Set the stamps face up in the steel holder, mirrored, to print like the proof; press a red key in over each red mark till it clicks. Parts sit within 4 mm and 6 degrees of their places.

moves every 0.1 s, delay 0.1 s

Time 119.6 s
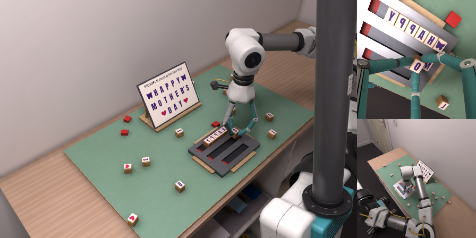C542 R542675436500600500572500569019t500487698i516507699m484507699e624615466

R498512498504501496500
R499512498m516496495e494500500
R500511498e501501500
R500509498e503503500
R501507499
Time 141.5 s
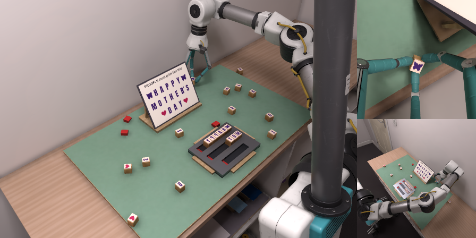C542 R511677517492599493405495532020t500486697i517507698m484506698e588611468

R525479496
R529487490
R529492483
R524496475
R519497469t500503499
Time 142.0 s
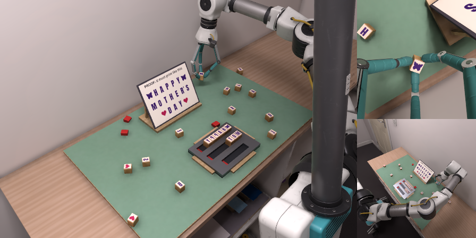C542 R520671515492599493405495532020t500486697i517507698m484506698e597607467

R512498465
R508498463499499500500
R504499462
R502498461499496500500m514498496
R499498461499484500500
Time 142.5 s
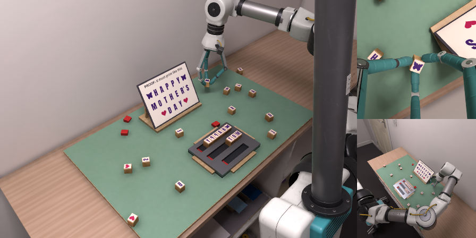C542 R524671502492599493405495531020t500486697i517507698m484506698e609606466

R498498462500469500500e504499499
R496499462500454500500m513497496e497499500
R495499462500445500500
R494499462499440500500i486497496
R494499462499437500500
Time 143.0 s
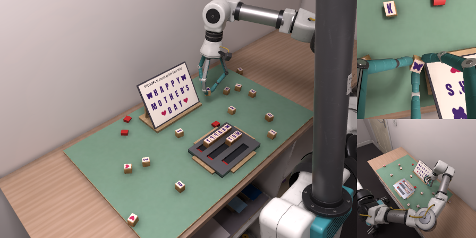C542 R523671487497599490401495484020t500486697i517507698m484507698e611605465

R493499462499436500500
R494498462500436500500e487500501
R493498462500436500500e485497500
R493498461500436500500m514497496
R493498461500436500500
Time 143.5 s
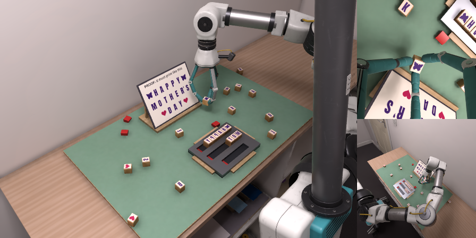C542 R521671473505599491447495415020t500486697i517507698m484507698e606605466

R493499460500436500500
R493500461500436500500
R494499460500436500500e487500500
R494498460500436500500e488498499
R495499460500436500500e489500500
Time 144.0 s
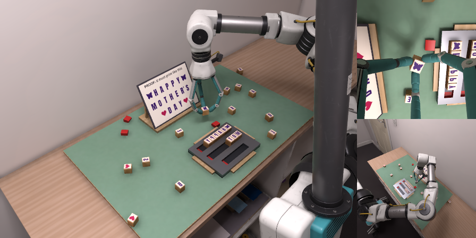C542 R519671459511599498530495405020t500486697i517507698m484507698e601604466

R495498460499436500500e489501500
R496499461499436500500e492500500
R496499461499436500500e491501500
R497499461500436500500
R498499460500436500500
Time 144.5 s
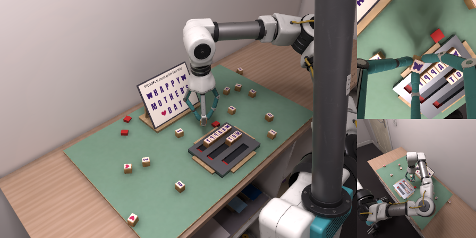C542 R517671445508599506592495461020t500486697i517507698m484507698e596603465

R499499461500436500500
R500502462500436500500e494507502
R501506464499438500500t500502500m514498496e498509504
R501509470499446500500
R501509477499456500500
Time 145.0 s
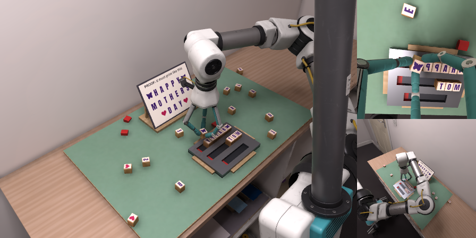C542 R516672431501599511590495543020t500486697i517507698m484507698e593604466

R501507486500472500500
Rt500503499
R500501496500494501500
hold
hold
